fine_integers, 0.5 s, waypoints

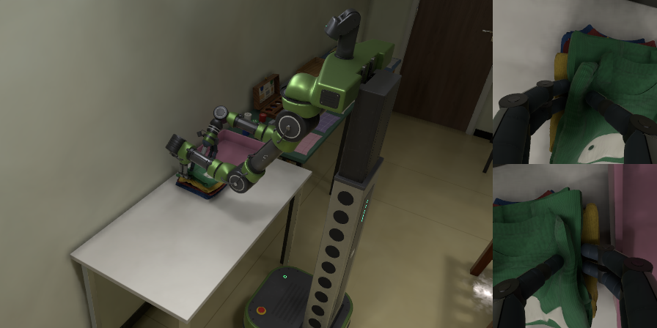R 625 -55 90, 1 12 -99, -6 -99 -12, 19, tips 0 -21 145, 12 15 146, -12 15 146. L 629 98 91, 2 -13 -99, 7 -99 13, 18, tips 0 21 145, 12 -14 146, -12 -15 146. Base. Camera -409 1514 1328, 39 -74 -55, -86 -51 8
62512,-5524,9046,-30164,898,-140,1929,0,-2149,14455,1151,1502,14594,-1152,1477,14590,62854,9829,9101,30051,1130,162,1828,0,2125,14476,1152,-1375,14615,-1152,-1451,14599,0,0,0

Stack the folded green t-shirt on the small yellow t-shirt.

62533,-5788,9124,-30843,902,-231,3214,0,-2490,14558,1152,2407,14646,-1152,2477,14690,62765,10059,9224,30685,1155,184,3425,0,2708,14582,1152,-2475,14615,-1152,-2451,14599,-2,4,-2
